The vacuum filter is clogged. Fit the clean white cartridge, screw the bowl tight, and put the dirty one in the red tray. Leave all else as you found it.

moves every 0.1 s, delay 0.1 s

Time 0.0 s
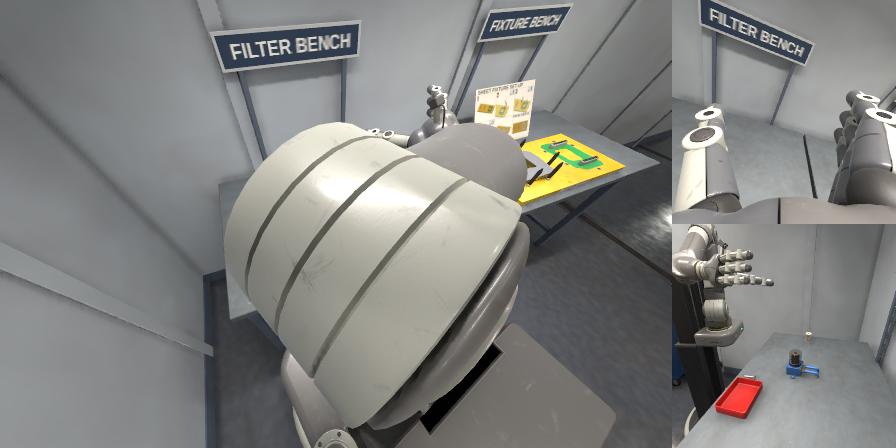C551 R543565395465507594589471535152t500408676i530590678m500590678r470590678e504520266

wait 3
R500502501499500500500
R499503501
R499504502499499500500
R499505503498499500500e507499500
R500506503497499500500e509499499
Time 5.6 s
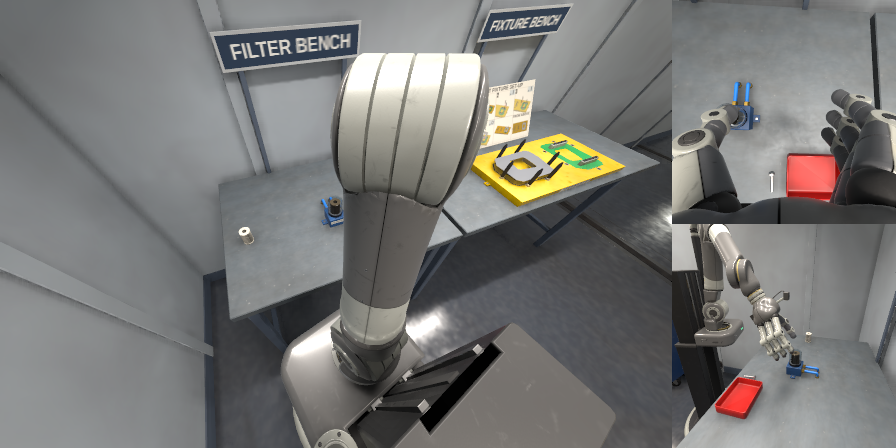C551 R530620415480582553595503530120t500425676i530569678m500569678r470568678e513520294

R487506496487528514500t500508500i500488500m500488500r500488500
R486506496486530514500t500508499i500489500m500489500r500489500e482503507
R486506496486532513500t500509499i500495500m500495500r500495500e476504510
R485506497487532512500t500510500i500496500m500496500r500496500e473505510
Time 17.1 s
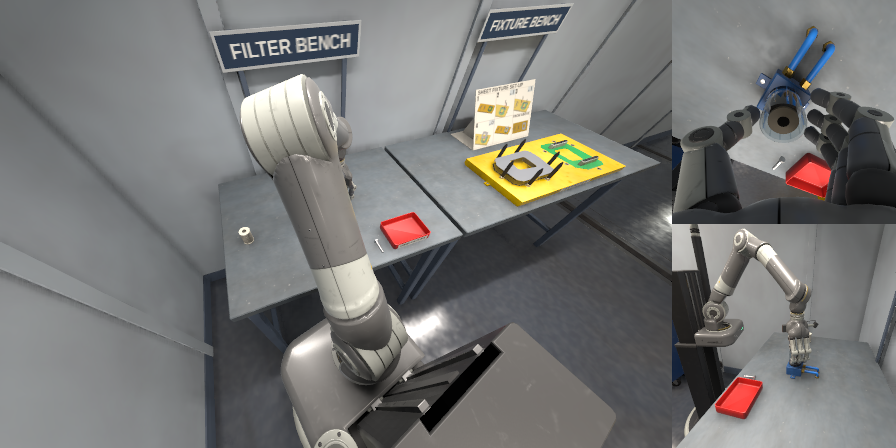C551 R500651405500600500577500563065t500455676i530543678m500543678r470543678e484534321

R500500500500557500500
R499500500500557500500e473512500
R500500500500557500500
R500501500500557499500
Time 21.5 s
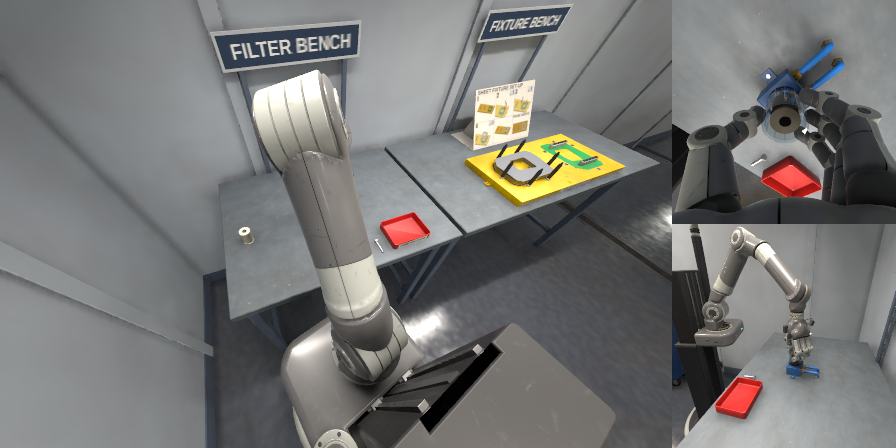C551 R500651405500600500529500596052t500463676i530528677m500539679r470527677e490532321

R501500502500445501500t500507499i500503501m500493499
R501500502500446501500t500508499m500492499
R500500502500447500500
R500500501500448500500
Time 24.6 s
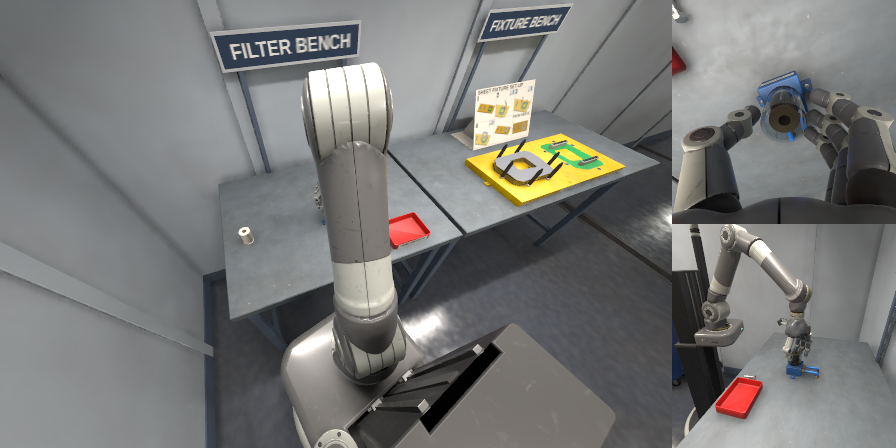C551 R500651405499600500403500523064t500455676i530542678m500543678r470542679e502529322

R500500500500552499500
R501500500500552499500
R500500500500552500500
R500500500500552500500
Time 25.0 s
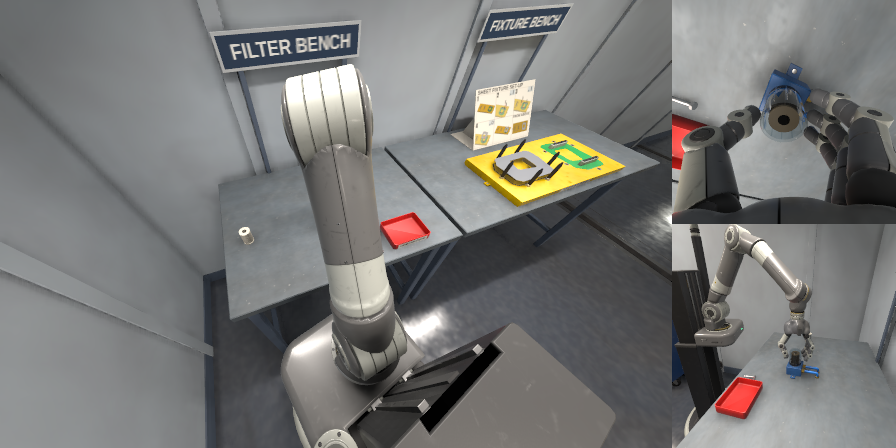C551 R500651406500600500449500586064t500455676i530542678m500542678r470542679e497530321

R500500500500553500500
R500500499500554500500
R500500499500554500500e482505499
R500500500500554500500
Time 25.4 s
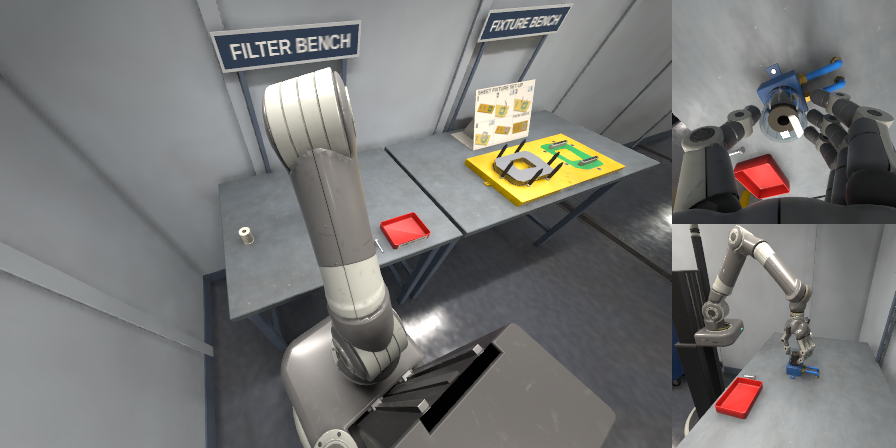C551 R500651405500600500528500596064t500455676i530542678m500542678r470542679e490532321

R499500501500555500500
R500500500500555500500
R500500500500555500500
R500500500500556500500
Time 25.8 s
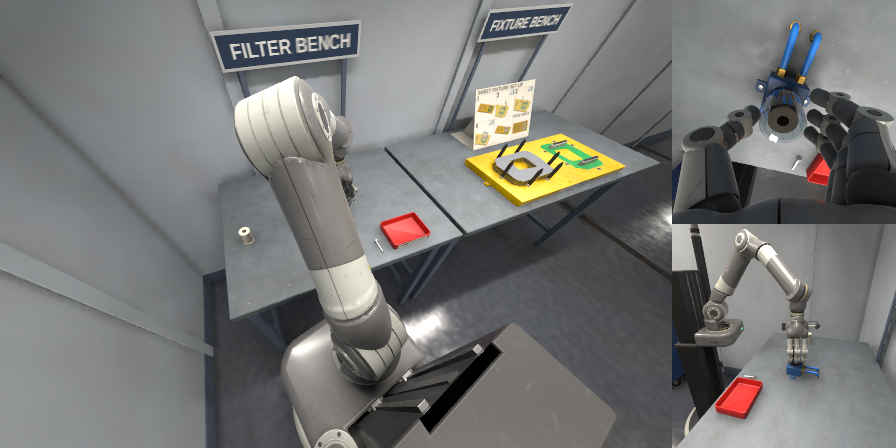C551 R500651405500600500591500542064t500455676i530542678m500542678r470542679e482534321

R500500500500557500500
R500500500500557499500e470515500
R499500500500557500500
R499500500500557500500
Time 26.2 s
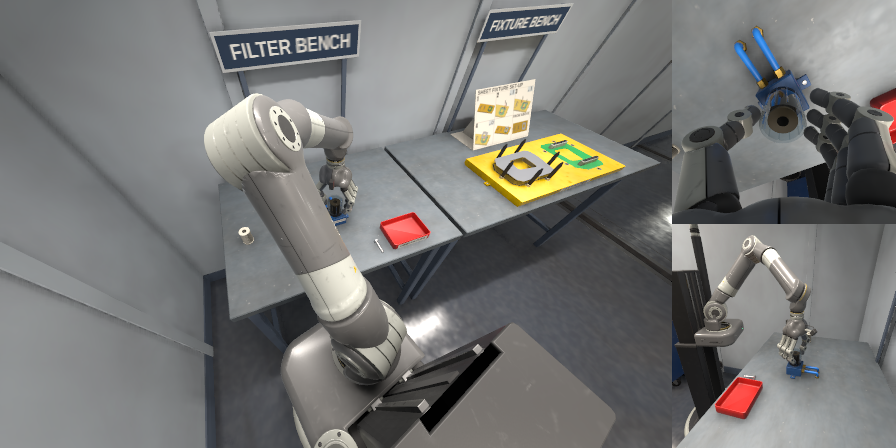C551 R500651406500600500590500457064t500455676i530542678m500542678r470542679e470541321

R501501500499557500500
R500501500499557500500
R499501500500557499500
R500500500500557499500
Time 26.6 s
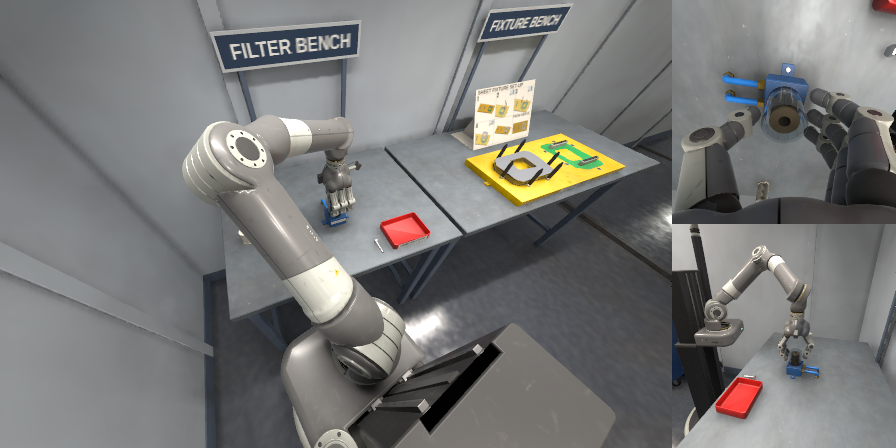C551 R500651405500600500524500403064t500455676i530542678m500542678r470542679e457551322

R500500500500550500500
R501500500500540500500
R501500499500525500500
R500500500500510500500
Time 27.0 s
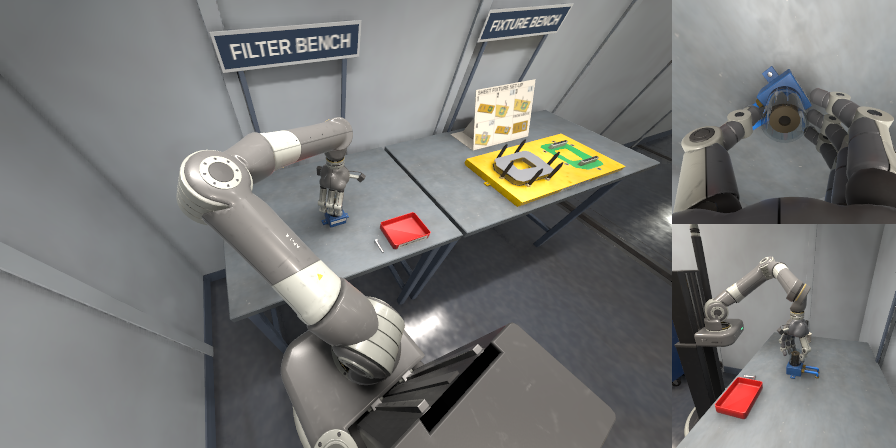C551 R500651405500600500464500407064t500455676i530542678m500542678r470542679e448561323

hold
hold
Rt500502500i500499501m500498500r500498500
Rt500505500i500496501m500495500r500494500
Rm500495500
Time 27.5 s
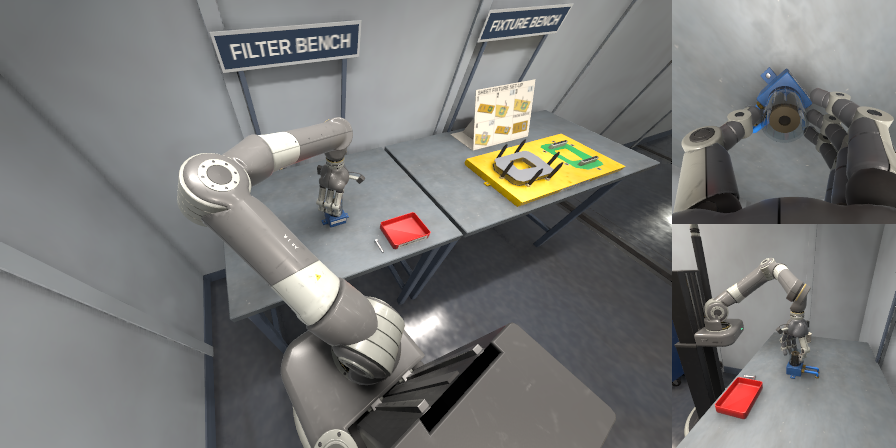C551 R500651406500600500463500407061t500457676i530541678m500541678r470541679e448562324

Rt500505500i500495500m500495500r500494500
Rt500505500i500494500m500499500r500494500
Rt500505500i500494500r500494500
Rt500500499i500494500r500494500
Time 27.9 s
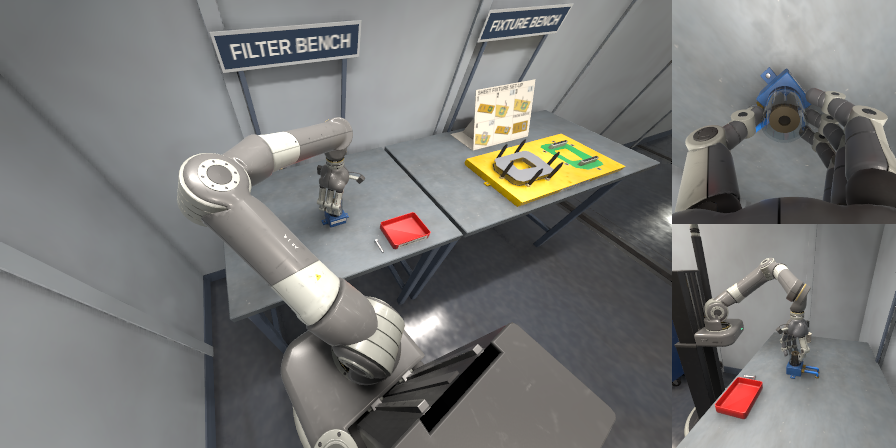C551 R500651406500600500463500407055t500461676i530534678m500539679r470533679e448562324

Rt500499500i500494500r500494500
Ri500494500r500494500
Ri500494500r500494500
Ri500494500r500494500
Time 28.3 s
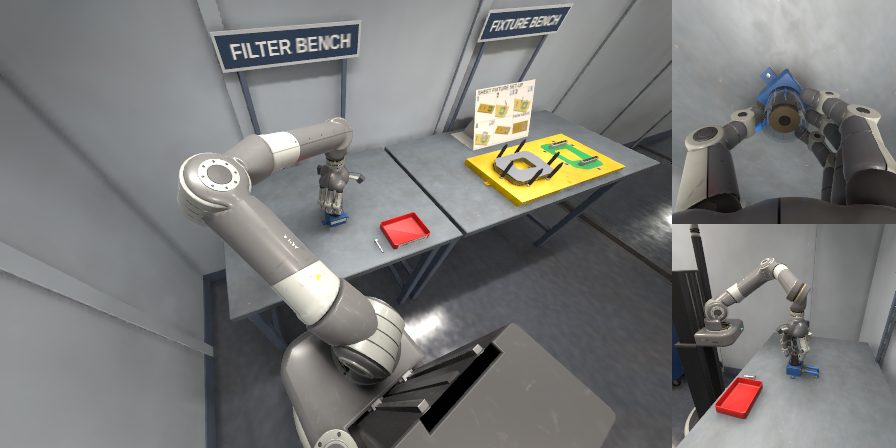C551 R500651405500600500463500407057t500460676i530528678m500540679r470526679e448562324

Ri500494500r500494500
Ri500494500r500498500
Rt500503499i500498499m500498499r500497499
Rt500515496i500493497m500492498r500492497
Rt500527492i500488495m500486497r500486495
Rt500532489i500484494m500483496r500483493
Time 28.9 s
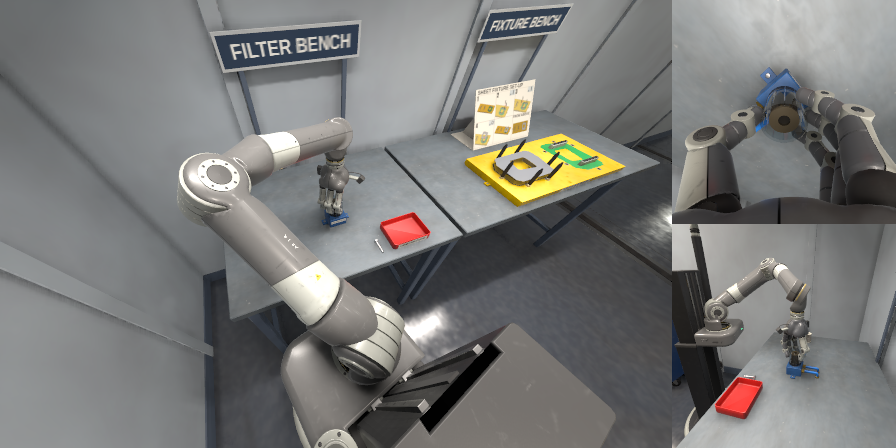C551 R500651405500600500463500407054t500461676i530524678m500538678r470523679e448562324

R500500500500490500500t500530490r500484494
R500500500500476500500t500530490i500484495m500482496r500484494
R500499499500462501500
R500499499500450501500
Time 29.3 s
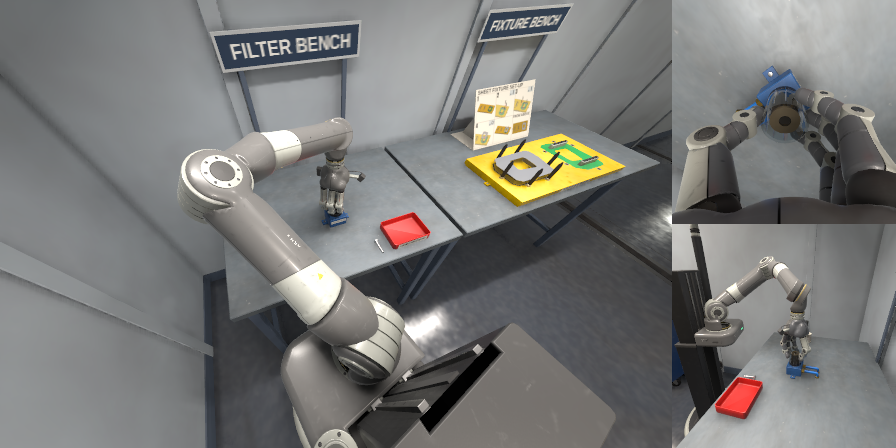C551 R500651406500600500479500402052t500463675i530522677m500538678r470521678e450559323

R501499499500445500500i500485495
R501499499500443500500
R501499500500443500500
R501499500501443501500
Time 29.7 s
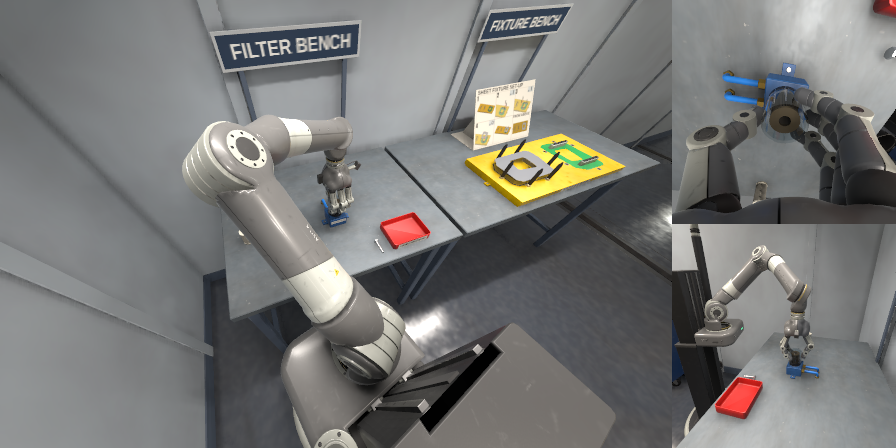C551 R500651405500600499565499424051t500463675i530522677m500538678r470521678e466544321

R501499500501443501500
R501499500500443500500
R501499500500443500500
R501499500500443501500
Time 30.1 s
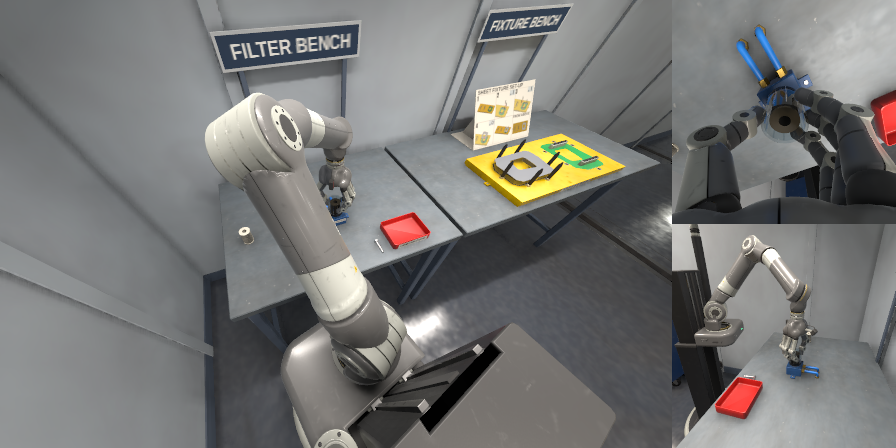C551 R500651405500600500600500501051t500463675i530522677m500538678r470521678e478536321

R501499501500443501500
R501499501500443500500
R501499501500444500500e517494501
R501499501500445501500
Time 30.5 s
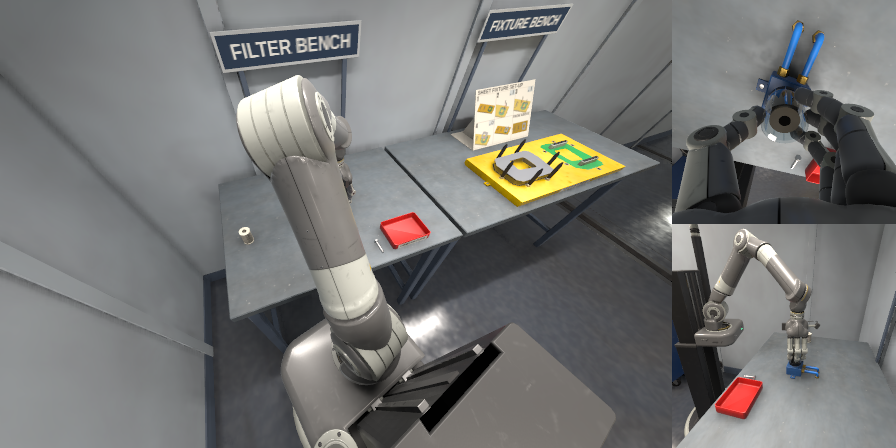C551 R500651405500600500571500570051t500463675i530522677m500538678r470521678e486533321

R501499501500446501500
R501499501500446500500
R501499501500446500500
R500499502500448500500
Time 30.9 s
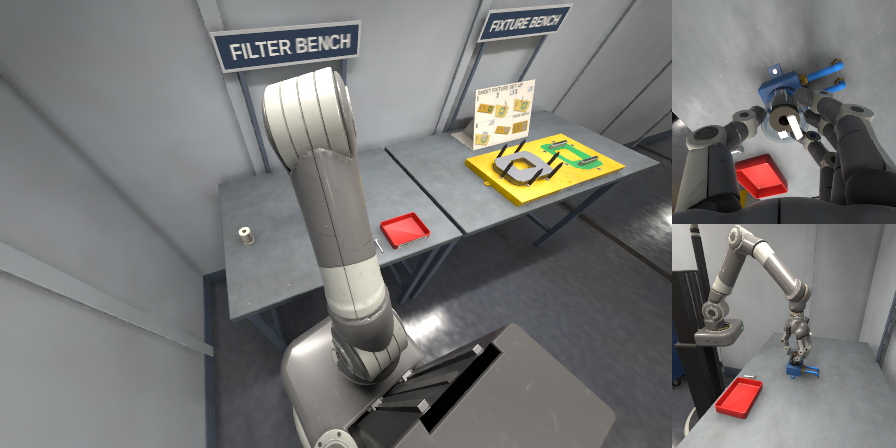C551 R500651405500600500485500599051t500463675i530522677m500538678r470521678e495530321

R500498502500449500500
R500498501500448500500
R500498501500448500500
R500498501500449500500
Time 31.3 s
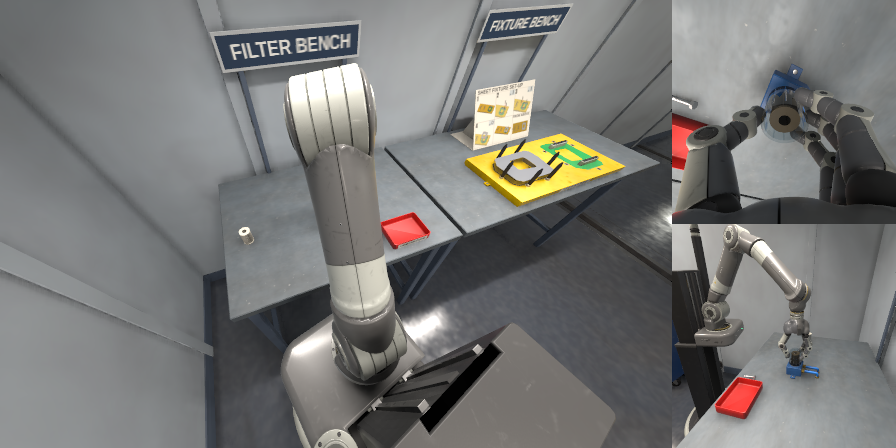C551 R500651405500600500419500558051t500463675i530522678m500538678r470521678e501529321

R500497501500449500500
R500497501500448500500e507500501
R499497501500448500500
R499497500500448500500
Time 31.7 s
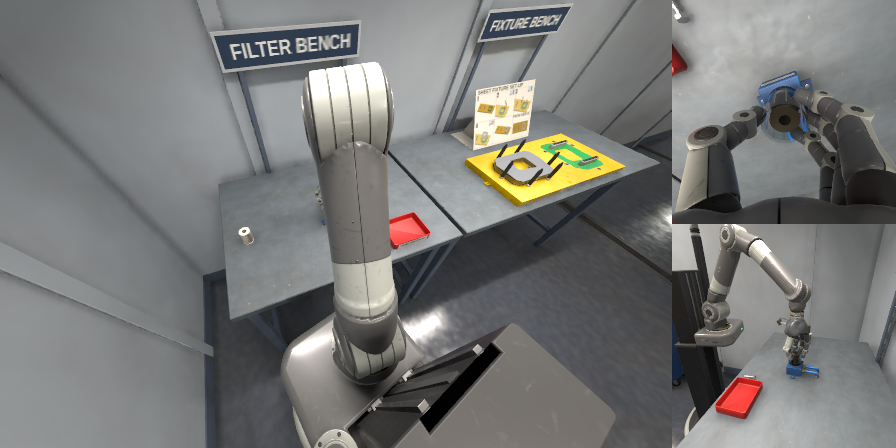C551 R500650405500600500401500483051t500463675i530522678m500538678r470521678e504529321

R500497500500449500500
R500498500500453500500
R500500500500459500500
R500500500500471500500
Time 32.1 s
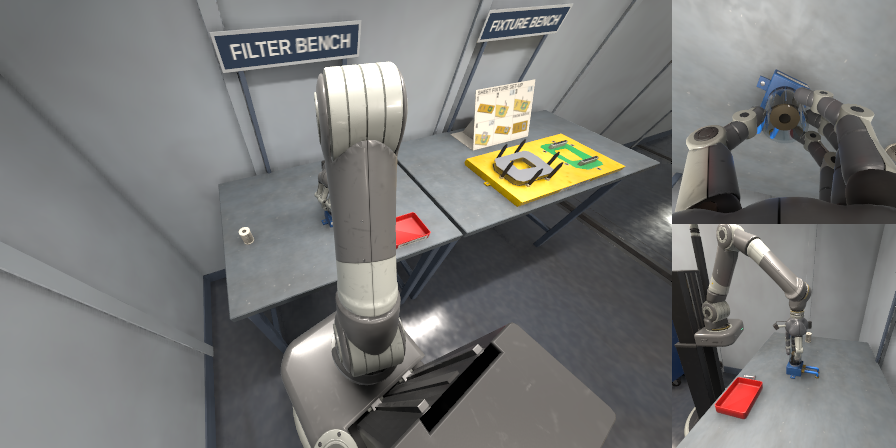C551 R500650406500600500439500421051t500463675i530522678m500538678r470521678e508529322

R500500499500487500500
hold
hold
hold
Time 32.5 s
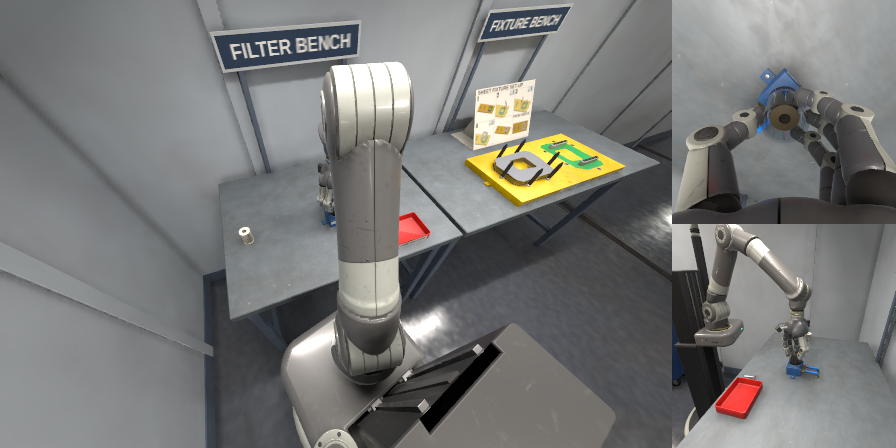C551 R500650405500600500455500411051t500463675i530522678m500538678r470521678e509529322

R500486500500506500500
R500472500500511500500
R500464497500513500500
R500465493499515500500
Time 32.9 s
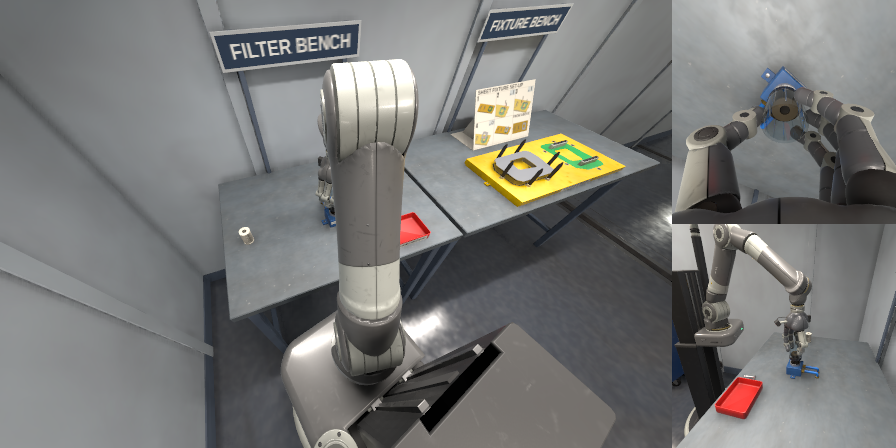C551 R500640405500600500444500417051t500463675i530522678m500538678r470521678e509526317

R500473485499516500500
R500484475500517500500
R500492462500520500500
R501498454499522500500
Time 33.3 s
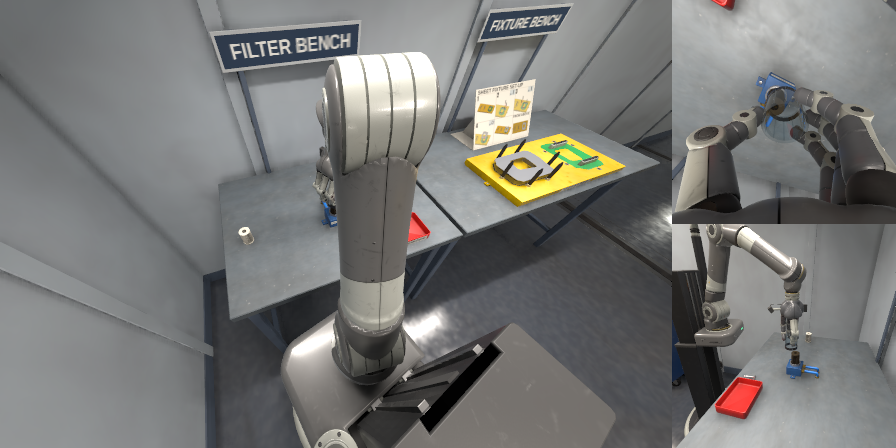C551 R500631394500600501424500436051t500463675i530522678m500538678r470521678e511522304

R501504453499522500500
R500511458499520500500
R500521469499517500500
R500531481499514500500
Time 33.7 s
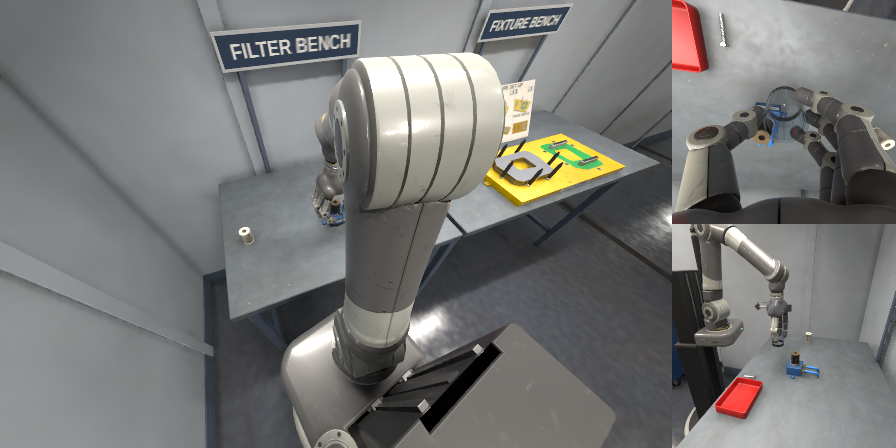C551 R500636377500600501408500462051t500463675i530522678m500538678r470521678e514519291

R500542491499511500500
R500548497499509500500
R500544499500507500500r500485495
R500536500501505500500
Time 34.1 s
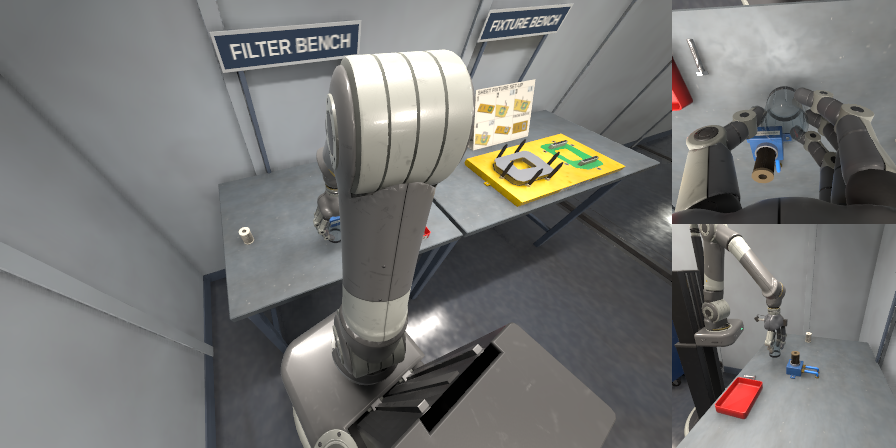C551 R500656374500600499403500476051t500463675i530522678m500538678r470521678e511521301

R500524500501503500500
R500515500500502500500
R500507500
hold
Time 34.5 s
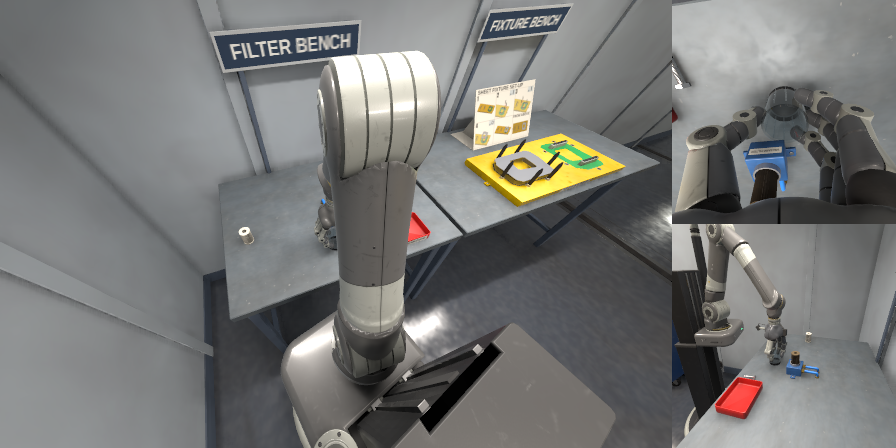C551 R500663374500600499402500480051t500463675i530522678m500538678r470521678e509523307

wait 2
Rt500516497i500492498m500491499r500492498
Rt500499500i500499500m500499500r500499500
Rt500498500i500501500m500501500r500501500
Rt500498500i500503500m500503500r500503500
Rt500497500i500504500m500504500r500504500
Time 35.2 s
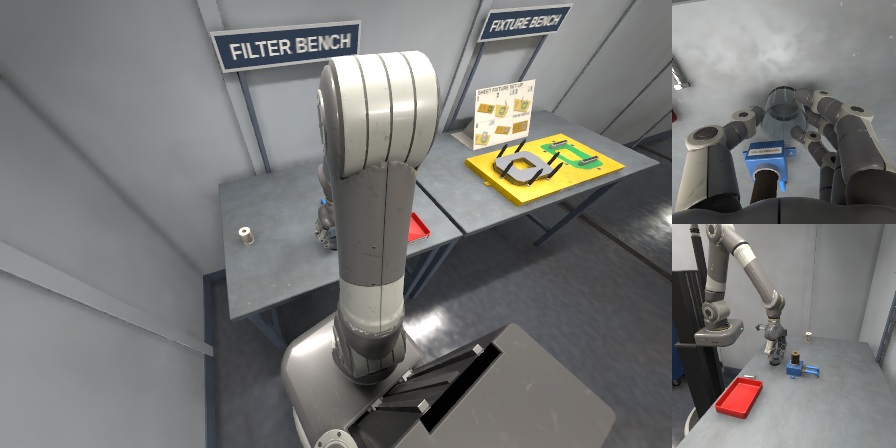C551 R500663374500600500402500479056t500460676i530523678m500539678r470522678e509523306

Rt500493500i500513500m500508500r500513500
Rt500487500i500521500m500512500r500525500
Rt500491500i500524499m500509500r500525499
Rt500497500i500514500m500503500r500514500
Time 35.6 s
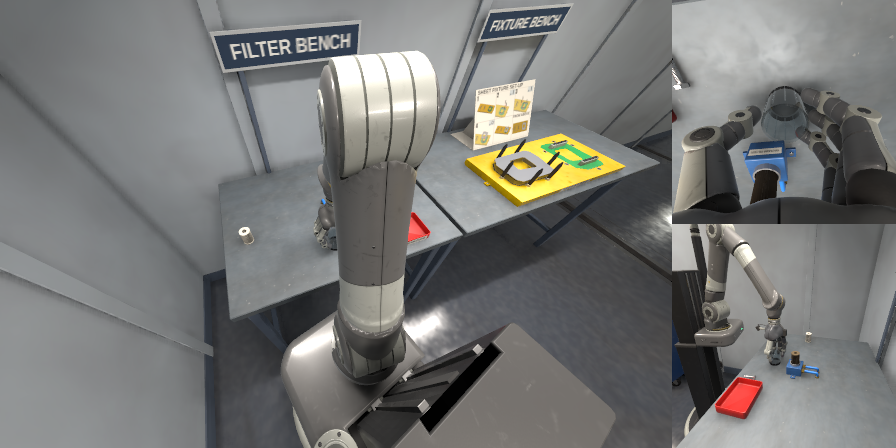C551 R500663374500600500402500479073t500453676i530538678m500549678r470539678e509523307

R500498500t500505500i500495500m500495500r500495500
R500486500502501501500t500511500i500493500m500488500r500490500
R500472500503501501500t500505500i500495500m500488500r500490500
R501459499504501500500t500505500i500495500m500495500
